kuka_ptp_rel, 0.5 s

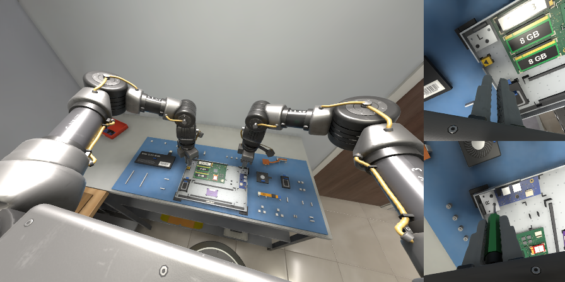R joints 91 3 -110 81 -70 4 81, 533 -44 116, 0 0 -100, -100 5 0, 16. L joints 91 27 -115 101 -71 0 -54, 481 228 99, -8 6 -99, -62 -79 0, 9. Torso joints 799. Base. Head 14 48. Camera 125 19 694, 65 16 -74, 24 -97 0

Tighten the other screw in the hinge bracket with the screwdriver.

R: PTP_REL {A1 1.41, A2 -0.19, A3 -1.47, A4 0.68, A5 1.21, A6 1.50, A7 47.27}
R: GRIP(0.0)
L: PTP_REL {A1 0.54, A2 0.12, A3 0.21, A4 0.47, A5 -0.37, A6 0.39, A7 0.30}
L: GRIP(9.5)
SET_torso({t1 -5.0})
